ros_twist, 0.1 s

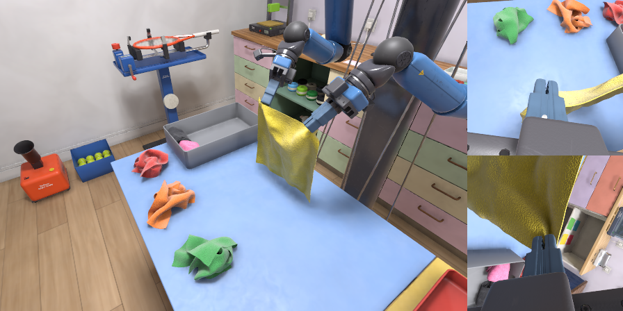R 387 -130 265, 70 26 -67, 47 54 70, 2. L 401 56 276, 69 -27 -67, -37 -93 0, 2. Base. Camera 850 402 607, -42 -66 -62, -83 56 -3

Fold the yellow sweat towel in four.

right_twist: {linear: {x: 0.000, y: -0.006, z: -0.056}, angular: {x: -0.12, y: 0.02, z: 0.08}}
right_gripper: {position: 0.000}
left_twist: {linear: {x: 0.004, y: 0.006, z: -0.051}, angular: {x: 0.00, y: 0.00, z: 0.00}}
left_gripper: {position: 0.000}
cmd_vel: {linear: {x: 0.000, y: 0.000}, angular: {z: 0.00}}
